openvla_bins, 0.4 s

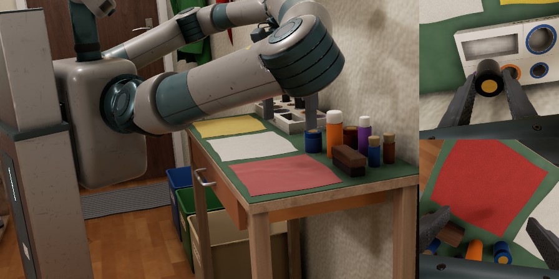R 178 -47 1120, 9 96 27, -55 -18 81, 128. L 267 -132 1449, 30 91 30, -22 -24 95, 43. Base. Camera 1176, -9 -96 -27

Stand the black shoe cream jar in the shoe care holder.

128 128 128 128 128 128 255 106 113 188 128 128 128 69 128 128 128
